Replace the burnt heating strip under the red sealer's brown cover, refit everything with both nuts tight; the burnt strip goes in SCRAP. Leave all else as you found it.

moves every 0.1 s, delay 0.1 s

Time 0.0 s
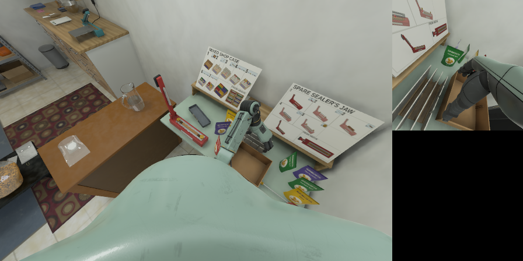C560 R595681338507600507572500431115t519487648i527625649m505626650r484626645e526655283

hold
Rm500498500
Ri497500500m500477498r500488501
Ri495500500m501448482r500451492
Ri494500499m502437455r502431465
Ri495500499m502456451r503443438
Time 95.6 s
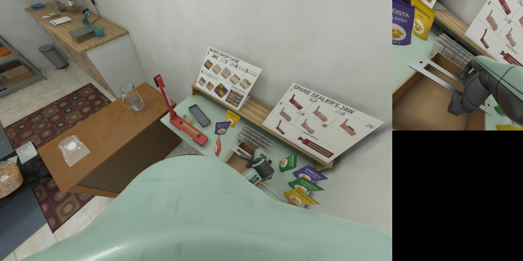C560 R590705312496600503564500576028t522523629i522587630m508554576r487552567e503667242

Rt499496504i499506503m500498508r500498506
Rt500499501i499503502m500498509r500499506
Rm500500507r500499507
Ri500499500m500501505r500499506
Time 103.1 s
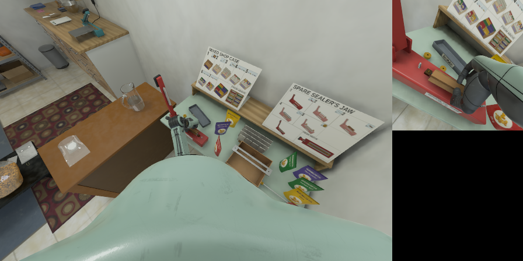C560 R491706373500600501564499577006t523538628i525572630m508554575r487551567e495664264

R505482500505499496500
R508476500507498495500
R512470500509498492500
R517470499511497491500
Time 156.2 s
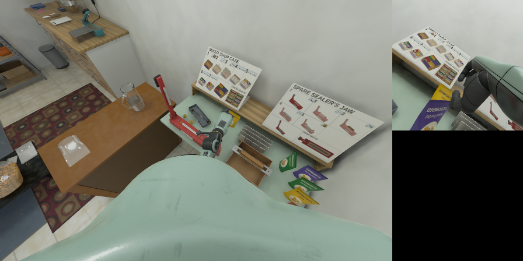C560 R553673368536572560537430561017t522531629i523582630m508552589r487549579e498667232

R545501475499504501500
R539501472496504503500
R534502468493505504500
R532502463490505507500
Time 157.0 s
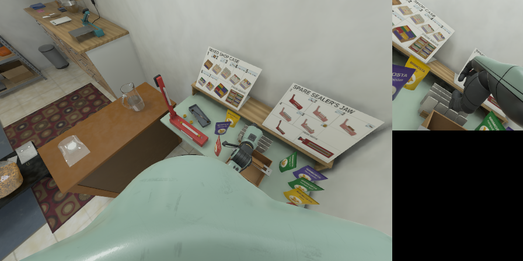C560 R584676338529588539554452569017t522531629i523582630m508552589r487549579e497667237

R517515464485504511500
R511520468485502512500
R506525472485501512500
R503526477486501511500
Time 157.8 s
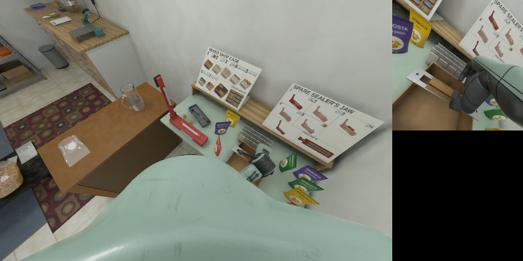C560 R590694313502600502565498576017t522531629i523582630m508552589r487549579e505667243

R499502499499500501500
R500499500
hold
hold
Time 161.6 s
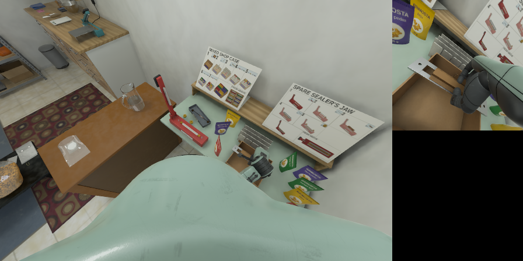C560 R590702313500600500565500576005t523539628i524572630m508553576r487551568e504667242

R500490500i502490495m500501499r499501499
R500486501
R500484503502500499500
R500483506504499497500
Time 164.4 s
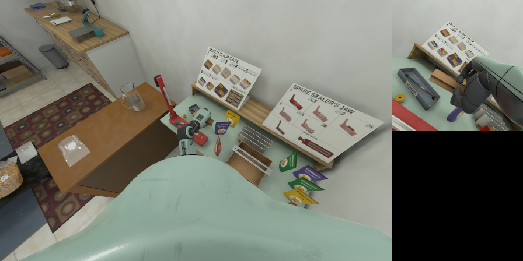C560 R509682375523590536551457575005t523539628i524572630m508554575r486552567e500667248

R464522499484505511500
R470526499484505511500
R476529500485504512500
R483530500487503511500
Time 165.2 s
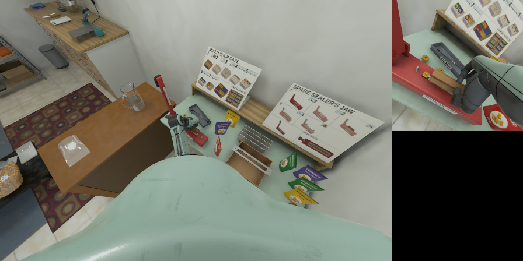C560 R491706373500600500565500576005t523539628i524572630m508554575r486552567e495664265

R499502500
hold
hold
R500501500501500501500
R501503500
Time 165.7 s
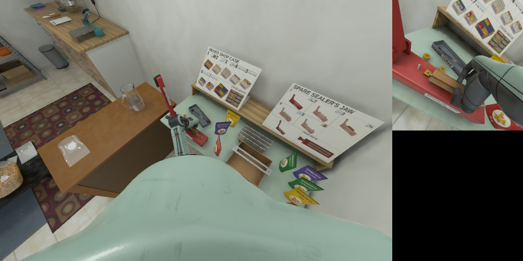C560 R491706373499600501565500576005t523539628i524572630m508554575r486552567e495664264

R501503500501500501500
R500503501501499501500
R500503501501499502500
R501503500501500502500
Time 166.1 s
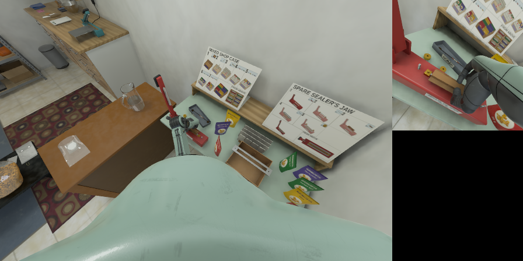C560 R491708373497600502565501576005t523539628i524572630m508554575r486552567e496664263

R501502500
hold
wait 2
R500501500
R500503500
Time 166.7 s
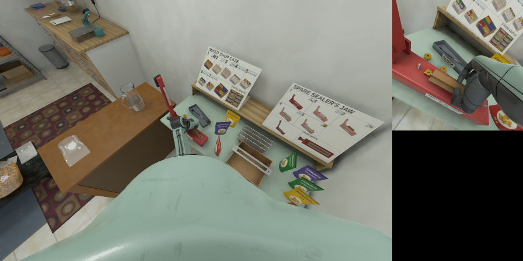C560 R491708373496600503565501576005t523539628i524572630m508554575r486552567e496665263

R500503500
R500503500t502509496i501490494
R500503500
R500502500
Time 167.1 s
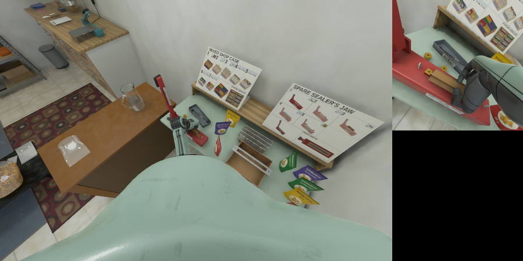C560 R491710373496600503565501576005t523539628i524572630m508554575r486552567e496665263

R500502500501500500500
R500503500501500501500
R500505500501500501500
R500506499501500502500
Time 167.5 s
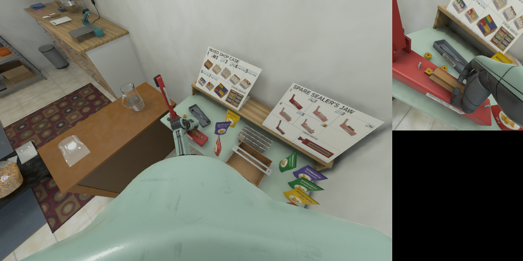C560 R491710374495600504565500576006t524538628i524572630m508554575r486552567e496665262

R500506499502500502500
R500507499502500502500
hold
hold
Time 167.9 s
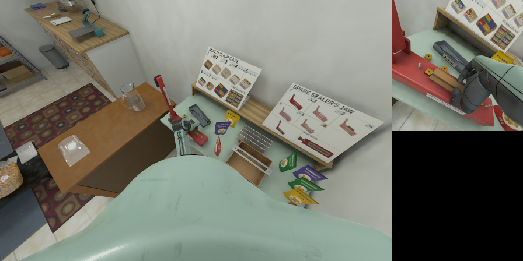C560 R491711374492599507565500576006t524538628i524572629m508554575r486552567e497665261

R500504499
R500503499500500500500
R500501499
R500500499
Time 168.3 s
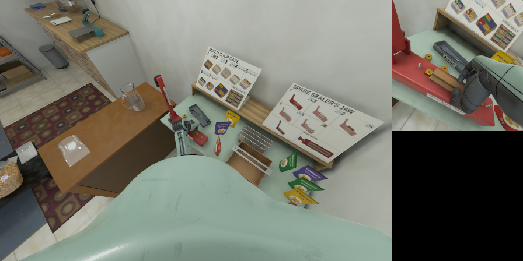C560 R491711374492599507565500576006t524538628i524572629m508554575r486552567e497665260

R500500500500499500500
R500500500500497500500
R500500499500497500500
R500500499500498500500
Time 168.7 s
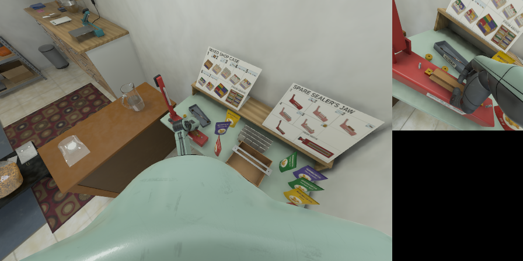C560 R491711373492599507563500578006t524538628i524572629m508554575r486552567e497665260

R500500500500498500500
R500501500
hold
hold
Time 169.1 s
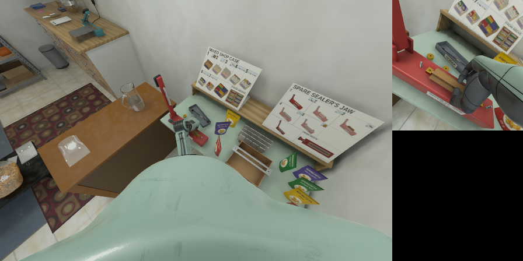C560 R491711373492599507561500579006t524538628i524572629m508554575r486552567e498665259

R500500500500499500500
hold
R500500499
hold
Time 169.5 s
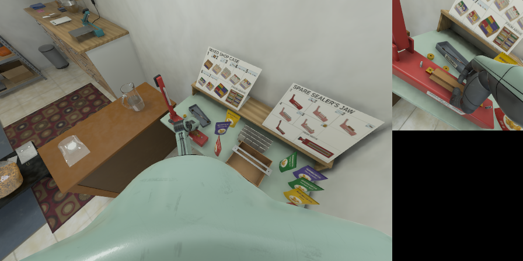C560 R491711373491599506560500580006t524538628i524572629m508554575r486552567e498665259

hold
R499501501
hold
R500501500
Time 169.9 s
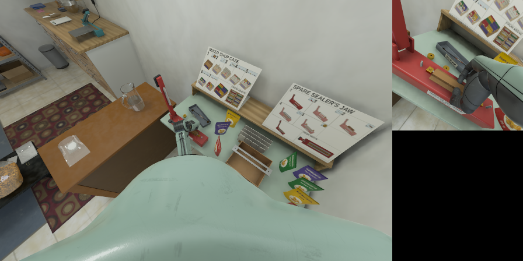C560 R491711373492599506560500580006t524538628i524572629m508554575r486552567e498665259

R501501500
R501502500
R500501500
hold
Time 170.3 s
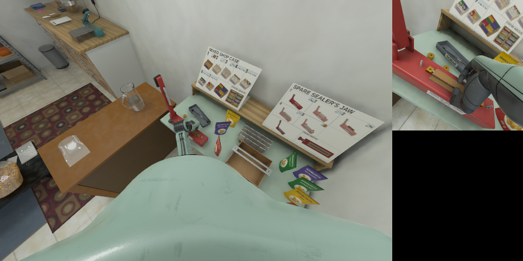C560 R491712373492599506560500580006t524538628i524572629m508554575r486552567e498665259

hold
R500501500
R500502500
R500503500
hold
R500501500
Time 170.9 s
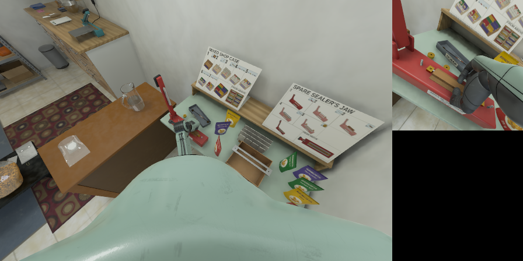C560 R491713373492599506560500580006t524538628i524572629m508554575r486552567e498665259

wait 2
Rt500505498i501495498
Rt500500499i500499500
Rt500499500i500501500
Rt500499500
Rt500499500i500501500
Rt500498500i500501500
Rt500494501i499506500m500500501r500500501
Rt499490501i498511500m500499506r500498506
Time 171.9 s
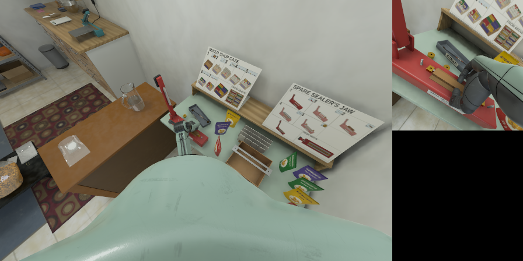C560 R491713373492599506560500580010t524535628i524574629m508554575r486552567e498665259

Rt498487501i498513500m500499507r501497508
Rt497485502i498511501m500500507r501498508
Rt495487504i498507504m500500507r500499506
Rt499497502i499504503m500499506r500500504
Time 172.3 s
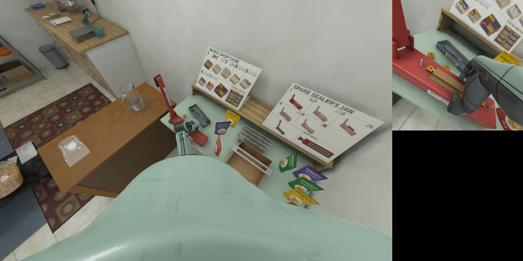C560 R491713373491599506560500580033t521520630i522589630m508553584r487549576e498665259

Rt500501502m500499504
Rt500502501i500501501
Rt500502501m500500501
Rt501502501
R500500500
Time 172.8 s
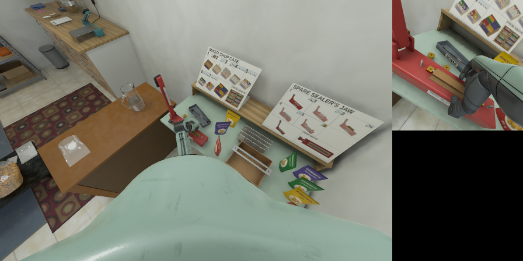C560 R491712373491599506560500580033t520520632i521591633m508552589r487549579e498665259

R500495500
R500490500
R500487500
R500486500501500499500
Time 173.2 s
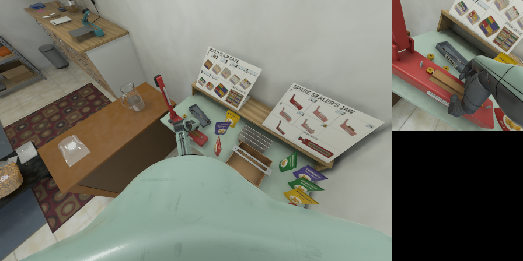C560 R491709373491599506560500580032t521521632i521592634m508552589r487549579e498665259

R501487500501500498500
R503485500502500496500
R505480501503500494500
R508475500505501491500
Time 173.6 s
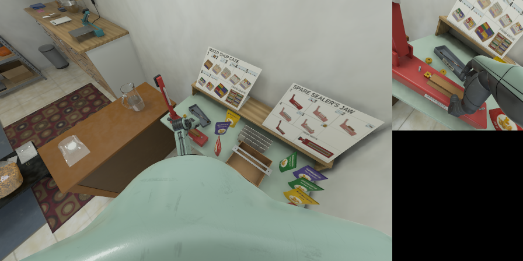C560 R492702373496599509560495580032t521521632i521592634m508552589r487549579e497665259

R512470500507501488500
R518469501509500487500
R524471501511498487500
R530475500513497488500
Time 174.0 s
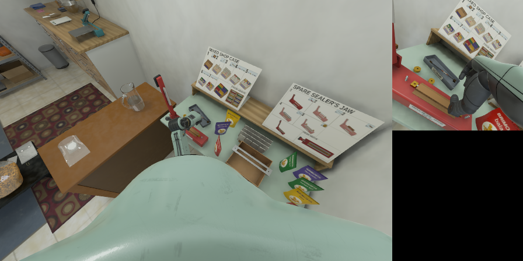C560 R499689374513597522558475578032t521521632i521592634m508552589r487549579e498666255

R535479501514496489500
R538483500514495490500
R540484500515495490500
R543485498515496491500
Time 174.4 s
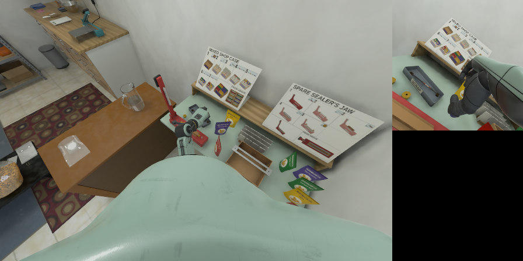C560 R515679376526587542547451573032t521521632i521592634m508552589r487549579e501667243

R547488494513497492500
R549492490510498493500
R550495487508500494500
R550498485506502496500
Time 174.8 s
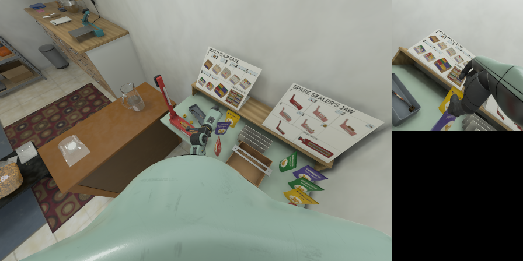C560 R536674374533575557537434566032t521521632i521592634m508552589r487549579e500667234

R550500483504503498500
R549500481503504498500
R548500478501504499500
R545502474498504501500
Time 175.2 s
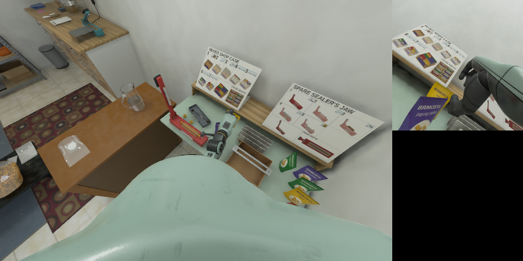C560 R558674366537571560538430560032t521521632i521592634m508552589r487549579e497667232

R540502470496505503500
R535503466493505505500
R531504462489504508500
R528504459487504509500
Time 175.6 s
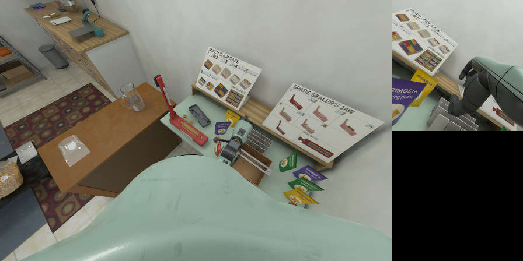C560 R576675352535578552545437563032t521521632i521592634m508552589r487549579e495667233

R527505458487505510500
R525508459486505510500
R521513462485504510500
R516519465485503511500
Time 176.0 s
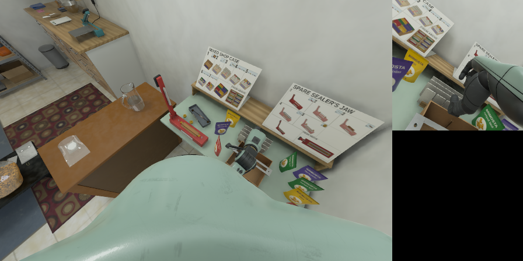C560 R587678333525591533557458571032t521521632i521592634m508552589r487549579e497667238

R510524469485502512500
R505528473485502512500
R501529477486501511500
R500527481488500509500
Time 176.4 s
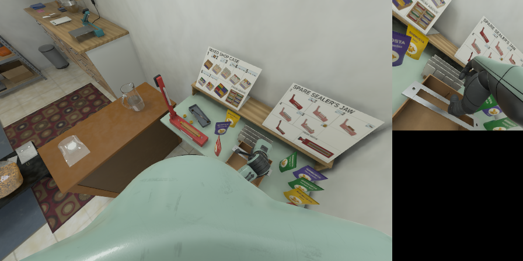C560 R590690319509599512564484575032t521521632i521592634m508552589r487549579e502667241

R500521486491500507500
R499514491493500505500
R499506495
hold
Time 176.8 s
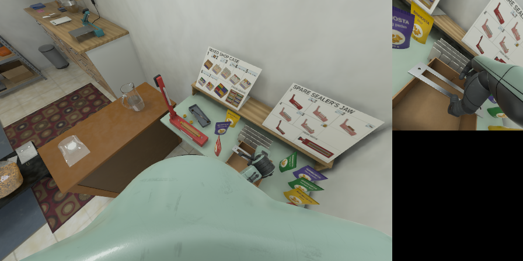C560 R589698313500600500564500577032t521521632i521592634m508552589r487549579e504667243

hold
hold
R500507500
R501513500500501500500
R500513500
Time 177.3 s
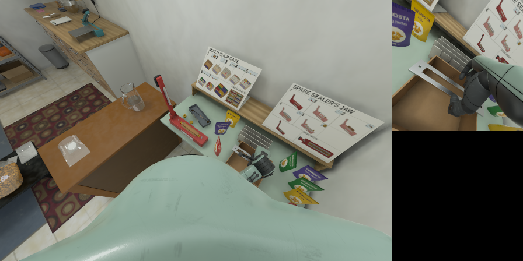C560 R589700313500600500564500576032t521521632i521592634m508552589r487549579e504667242

R500511500
R500509500
R500508500
R500505500
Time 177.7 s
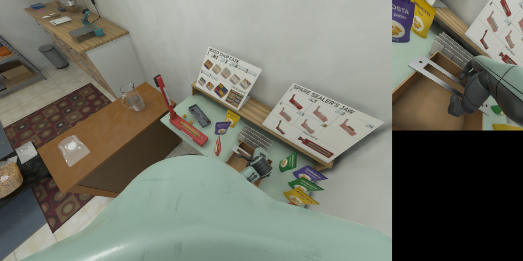C560 R590705313500600500565500576032t521521632i521592634m508552589r487549579e503667242

hold
hold
Rt500502497i500498497
Rt501505497i501495497
Rt501504497
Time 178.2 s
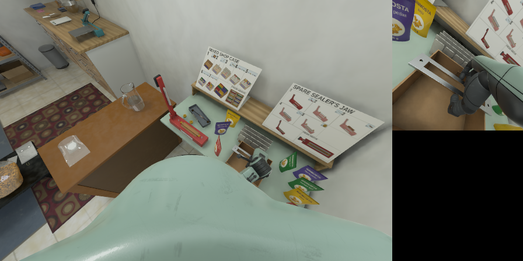C560 R590706313500600500565500576029t522523630i522589631m508552589r487549579e503667242

Rt500499500i501496499
Rt499497501i500499499
Rt500505500i501494498m500500499r500500499
Rt501513498i502488496m500500496r500500496
Rt502518496i503484494
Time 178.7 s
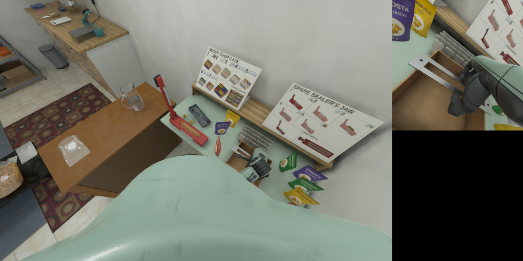C560 R590706313500600500565500576025t521524630i523585630m508552588r487549579e503667242

Rm500500496r500500496
Rt502518493i503482494m500500496r500500497
Rm500500496r500500497
Rm500500496r500501497
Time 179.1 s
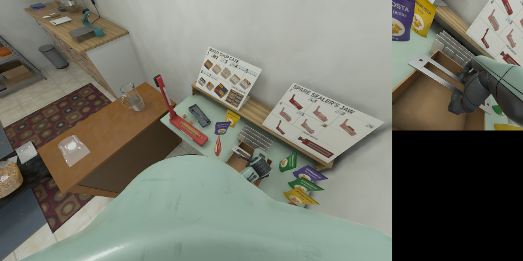C560 R590706313500600500565500576023t522526630i523584630m508552583r487549573e503667242

Rm500500496r500501497
hold
Ri502482493m500501497r500501497
hold
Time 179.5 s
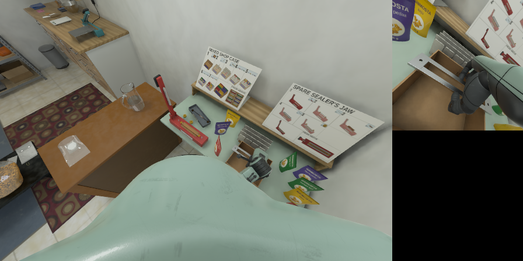C560 R590706313500600500565500576023t522526629i523584630m508553578r487550570e503667242

hold
R500495500m500501499r500501499
R500489500
R500485501
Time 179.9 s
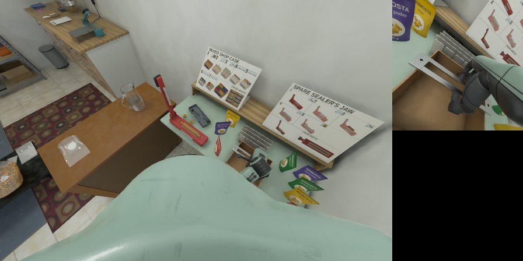C560 R590704313500600500565500576024t522526629i523584630m508554576r487551568e503667242

R500483503501500499500
R500482506504500497500
R500481510506500495500
R500476515508500493500
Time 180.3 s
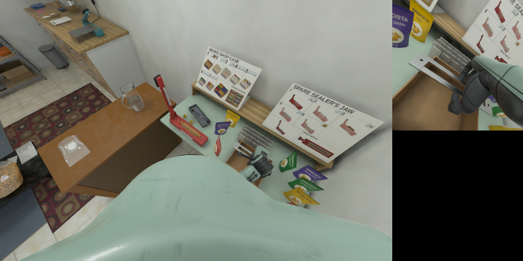C560 R590697315503600504565495576024t522526629i523584630m508554576r487551567e503667242

R501471519511499491500
R500469523513499489500
R496469527514499488500
R490473532514499488500
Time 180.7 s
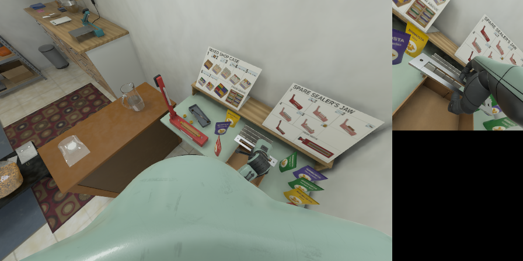C560 R590684325518596521562472574024t522526629i523584630m508554576r487551567e499667239

R484479536515498489500
R477487540515496489500
R472493542514496489500
R469497542513495490500
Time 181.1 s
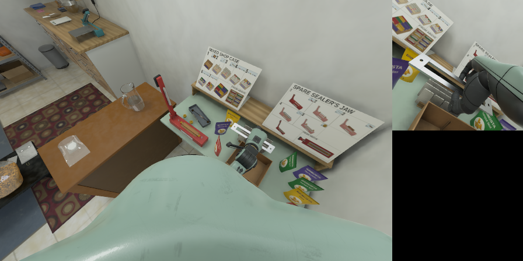C560 R583675343532585542552447567024t522526629i523584630m508554576r487551567e496667235

R467497541513495491500
R465498536510495494500
R462499532507495496500
R458499528504496497500
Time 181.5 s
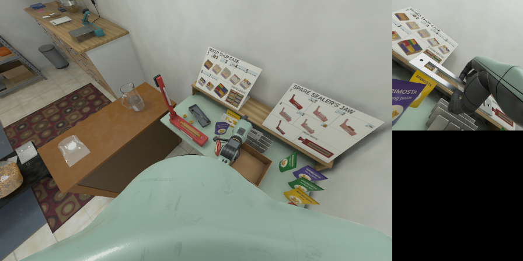C560 R568673360538573557541432561024t522526629i523584630m508554576r487551567e497667232

R453500525501496499500
R450500522499496501500
R449500520497497503500
R449500517496498504500
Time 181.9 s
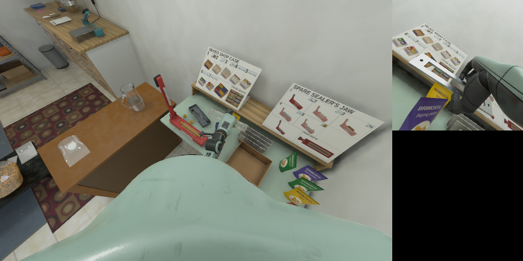C560 R547673371536572559537431562024t522526629i523584630m508554576r487551567e500667234

R449502515494498505500
R449506511490500507500
R450509507487502509500
R454512502486503510500
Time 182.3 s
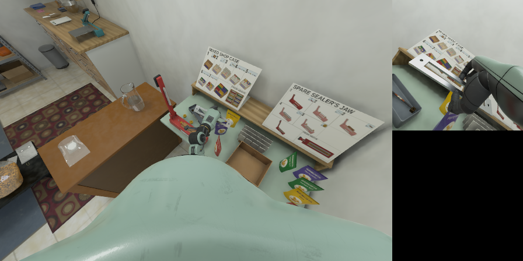C560 R524675376530581550542441569024t522526629i523584630m508554576r487551567e501667242

R459513499485504510500
R462515499484505511500
R464518499483505512500
R468524499484505511500t500517495i503482492
